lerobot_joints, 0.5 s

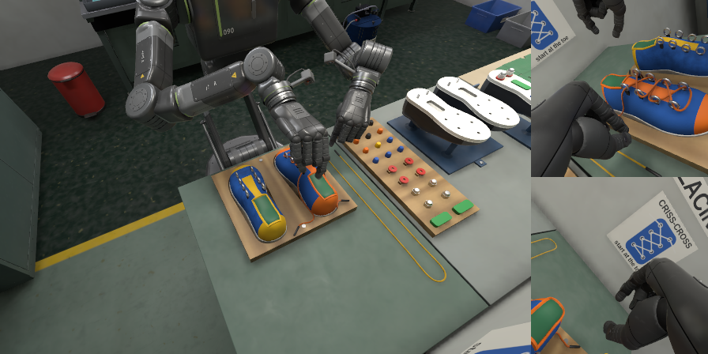R joints 72 24 -58 94 17 -76 40, 659 -94 182, 45 -14 -88, 88 22 42, 17, tips 15 24 125, 15 70 126, 6 43 74, -10 40 66, -21 39 59. L joints 48 22 -29 98 58 -73 1, 551 56 98, 3 -33 -95, -74 63 -24, 0, tips 15 -40 125, 17 -53 126, 6 -44 74, -10 -40 66, -21 -39 60. Torso joints 238. Base. Camera 928 -312 604, -56 24 -80, 45 89 -4
{"right_j1.pos": 72.2, "right_j2.pos": 23.6, "right_j3.pos": -57.5, "right_j4.pos": 94.3, "right_j5.pos": 16.6, "right_j6.pos": -75.6, "right_j7.pos": 40.1, "right_grip.pos": 18, "right_thumb_x.pos": 14.9, "right_thumb_y.pos": 24.4, "right_thumb_z.pos": 124.6, "right_index_x.pos": 14.8, "right_index_y.pos": 69.7, "right_index_z.pos": 125.7, "right_middle_x.pos": 6.4, "right_middle_y.pos": 43.5, "right_middle_z.pos": 74.0, "right_ring_x.pos": -9.6, "right_ring_y.pos": 40.4, "right_ring_z.pos": 65.8, "right_little_x.pos": -21.0, "right_little_y.pos": 39.3, "right_little_z.pos": 59.2, "left_j1.pos": 48.1, "left_j2.pos": 22.4, "left_j3.pos": -28.8, "left_j4.pos": 97.7, "left_j5.pos": 57.7, "left_j6.pos": -72.8, "left_j7.pos": 1.0, "left_grip.pos": 0, "left_thumb_x.pos": 15.3, "left_thumb_y.pos": -40.2, "left_thumb_z.pos": 124.8, "left_index_x.pos": 16.8, "left_index_y.pos": -52.7, "left_index_z.pos": 126.0, "left_middle_x.pos": 6.4, "left_middle_y.pos": -43.7, "left_middle_z.pos": 74.3, "left_ring_x.pos": -9.6, "left_ring_y.pos": -40.3, "left_ring_z.pos": 66.2, "left_little_x.pos": -21.3, "left_little_y.pos": -39.5, "left_little_z.pos": 59.7, "t1.pos": 237.8, "forward.pos": 0.0, "left.pos": 0.0, "turn_left.pos": 0.0}

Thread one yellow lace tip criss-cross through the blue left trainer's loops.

{"right_j1.pos": 52.2, "right_j2.pos": 16.9, "right_j3.pos": -62.5, "right_j4.pos": 113.6, "right_j5.pos": -33.5, "right_j6.pos": -89.3, "right_j7.pos": 83.0, "right_grip.pos": 0, "right_thumb_x.pos": 15.5, "right_thumb_y.pos": 35.5, "right_thumb_z.pos": 123.1, "right_index_x.pos": 16.2, "right_index_y.pos": 55.2, "right_index_z.pos": 124.2, "right_middle_x.pos": 6.3, "right_middle_y.pos": 43.6, "right_middle_z.pos": 73.4, "right_ring_x.pos": -9.6, "right_ring_y.pos": 40.4, "right_ring_z.pos": 64.4, "right_little_x.pos": -20.9, "right_little_y.pos": 39.3, "right_little_z.pos": 58.2, "left_j1.pos": 56.4, "left_j2.pos": 24.4, "left_j3.pos": -35.4, "left_j4.pos": 82.1, "left_j5.pos": 72.9, "left_j6.pos": -84.5, "left_j7.pos": -32.1, "left_grip.pos": 0, "left_thumb_x.pos": 14.9, "left_thumb_y.pos": -44.1, "left_thumb_z.pos": 123.8, "left_index_x.pos": 17.0, "left_index_y.pos": -49.7, "left_index_z.pos": 125.0, "left_middle_x.pos": 6.4, "left_middle_y.pos": -43.7, "left_middle_z.pos": 71.4, "left_ring_x.pos": -9.6, "left_ring_y.pos": -40.3, "left_ring_z.pos": 63.2, "left_little_x.pos": -21.3, "left_little_y.pos": -39.5, "left_little_z.pos": 56.7, "t1.pos": 237.8, "forward.pos": 0.0, "left.pos": 0.0, "turn_left.pos": 0.0}
